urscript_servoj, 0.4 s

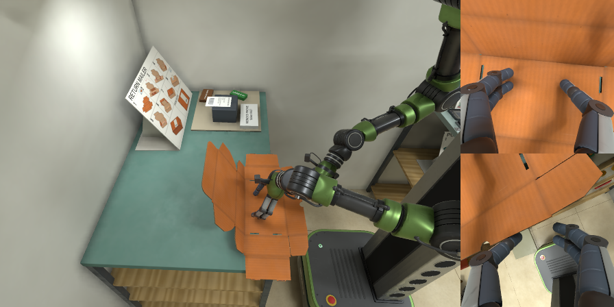R joints -24 -30 110 42 -32 99, 362 -76 857, 46 5 -88, -32 -92 -22, 49, tips 0 -33 146, 12 33 146, -12 33 146. L joints -24 0 92 28 -54 95, 536 6 882, 49 6 -87, 2 -100 -6, 75, tips 0 46 145, 12 -46 147, -12 -47 146. Torso joints 739. Base. Camera 591 497 1646, 5 -69 -73, -100 -5 -2
servoj([-0.4117, -0.5316, 1.9161, 0.7413, -0.5506, 1.7277]) # right
rq_move(156) # right
set_thumb([0.000, -0.033, 0.146]) # right
set_index([0.012, 0.033, 0.146]) # right
set_middle([-0.012, 0.033, 0.146]) # right
servoj([-0.4276, -0.0032, 1.6039, 0.4847, -0.9494, 1.6664]) # left
rq_move(104) # left
set_thumb([0.000, 0.046, 0.145]) # left
set_index([0.012, -0.046, 0.147]) # left
set_middle([-0.012, -0.047, 0.146]) # left
set_torso([0.739])
set_base([0.000, 0.000, 0.0000])

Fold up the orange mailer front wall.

servoj([-0.1221, -0.4546, 1.9885, 0.9561, -0.8952, 1.8017]) # right
rq_move(154) # right
set_thumb([0.000, -0.034, 0.145]) # right
servoj([-0.4249, -0.0012, 1.5764, 0.4935, -0.9470, 1.6555]) # left
rq_move(103) # left
set_thumb([0.000, 0.047, 0.146]) # left
set_middle([-0.012, -0.045, 0.147]) # left
set_torso([0.738])
